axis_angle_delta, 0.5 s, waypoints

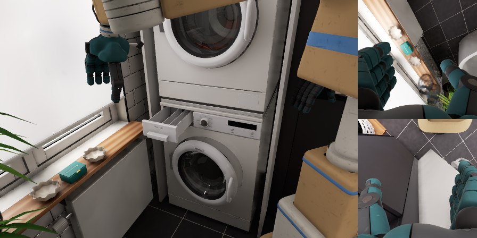R 392 -250 948, 0 0 -100, 0 100 0, 156, tips 0 -96 181, 43 93 184, 14 93 184, -14 93 184, -43 93 184. L 428 659 1151, 18 17 -97, -94 -24 -22, 103, tips 0 65 181, 43 -64 184, 14 -64 184, -14 -64 184, -43 -64 184. Camera -418 663 1424, 85 -25 -46, -31 -95 -5

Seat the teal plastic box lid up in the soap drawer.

right position: -1.2 -0.5 -1.0
left position: 5.6 8.8 5.8; rotation: 0.37 0.08 -0.93 32.0; gripper: 10.6; thumb: 0.0 0.3 0.0; index: 0.0 -0.1 0.0; middle: 0.0 -0.1 0.0; ring: 0.0 -0.1 0.0; little: 0.0 -0.1 0.0
